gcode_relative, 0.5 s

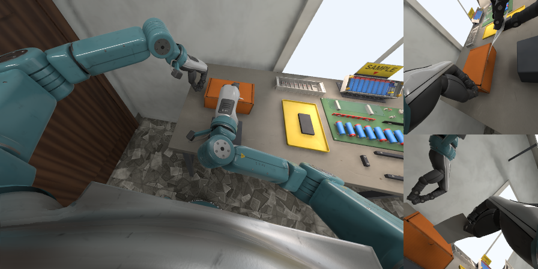R 493 -14 988, 79 -20 -58, 59 1 81, 0, tips 15 41 124, 21 54 125, 5 52 125. L 570 117 935, 0 0 -100, -71 70 0, 0, tips 15 -41 124, 21 -51 126, 4 -50 125. Base. Camera 151 14 1304, 50 10 -86, 20 -98 0

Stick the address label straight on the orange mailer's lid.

T1 M100 (middle) -0.2 -1.9 -0.7
M100 (base) 87.3 1.0 0.3
